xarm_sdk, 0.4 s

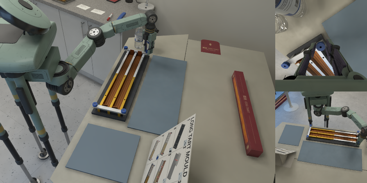R 731 395 74, 0 0 -100, 69 -73 0, 33. Base. Camera 598 -910 933, 5 72 -69, 100 -1 5
arm.set_servo_cartesian([731.2, 395.2, 73.9, 179.9, 0.1, 43.4])
arm.set_gripper_position(233)
base.move(0.0, 0.0, 0.0)

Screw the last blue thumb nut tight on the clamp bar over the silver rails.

arm.set_servo_cartesian([730.8, 396.0, 73.6, 179.9, 0.1, 95.6])
